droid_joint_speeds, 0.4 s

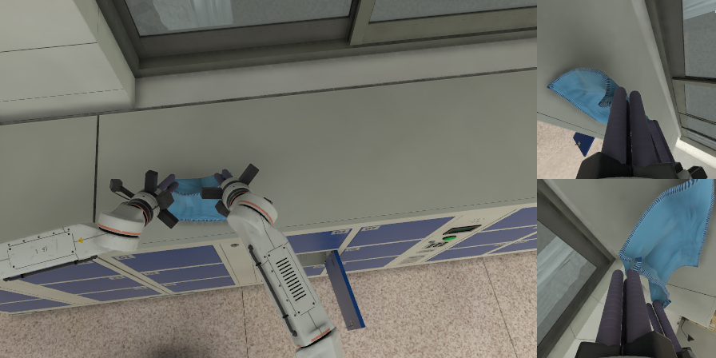R joints 139 56 57 93 -48 -58 105, 737 -261 1173, 63 39 -67, -57 -36 -74, 9. L joints 119 10 87 83 -80 -85 -1, 714 -132 1174, 72 -18 -67, 65 -16 74, 9. Torso joints 654. Camera 343 -408 2153, 37 3 -93, 6 -100 0

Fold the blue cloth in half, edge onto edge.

[-0.28, -0.16, 0.03, -0.22, -0.05, 0.21, -0.17, 1.00, -0.18, -0.02, -0.06, -0.16, -0.20, 0.20, -0.17, 1.00, -0.002]
